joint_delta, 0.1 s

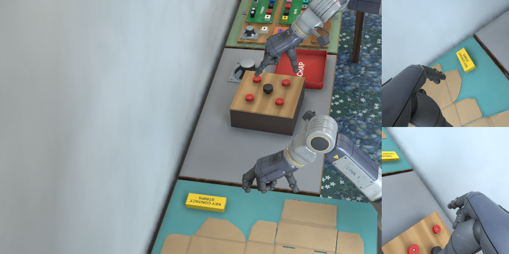R joints 26 84 -66 104 52 -92 47, 514 -44 223, 12 -4 -99, 94 32 10, 72, tips 15 -12 123, 15 106 124, 6 44 74, -10 40 66, -21 39 60. L joints 61 56 -43 102 47 -98 8, 501 358 163, 0 0 -100, -100 0 0, 96, tips 15 12 123, 23 -106 124, 6 -106 125, -10 -40 66, -21 -39 60. Torso joints 512. Base. Camera 424 1342 1288, 19 -71 -67, -98 -17 -10

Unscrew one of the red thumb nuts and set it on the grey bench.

R535508457506532517563499t500500500i500500500m500500501r500500500l501500500 L501498499500499501499500t500500500i500500500m500500500r500500500l500500500 T501 B500500500
